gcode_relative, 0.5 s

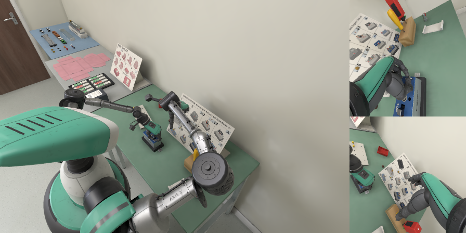R 454 71 373, 1 1 -100, 88 48 1, 96, tips 15 -12 123, 21 106 124, 4 106 125, -13 107 122, -28 104 102. L 412 227 87, -3 -1 -100, -51 86 0, 0, tips 18 -36 107, 19 -54 109, 7 -45 64, -10 -42 57, -22 -41 52. Base. Camera 26 -442 1036, 45 55 -70, 77 -64 -1

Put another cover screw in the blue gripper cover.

T2 G91 G1 X0.3 Y0.3 Z-4.4
